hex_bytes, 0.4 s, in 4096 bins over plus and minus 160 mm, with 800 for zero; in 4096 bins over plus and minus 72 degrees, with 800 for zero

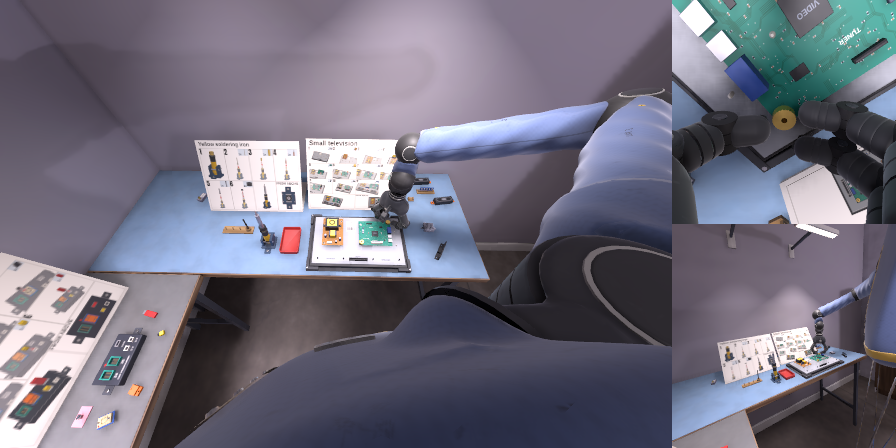R 217 754 553, 3 100 9, -75 -3 66, 19, tips 0 -22 159, 15 20 160, -15 19 160. Base. Head -22 54. Camera 1577, 0 81 58, 100 0 0

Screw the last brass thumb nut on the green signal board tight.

80D82F7D57C181B530DF1800800800800800800800800800800800800800800
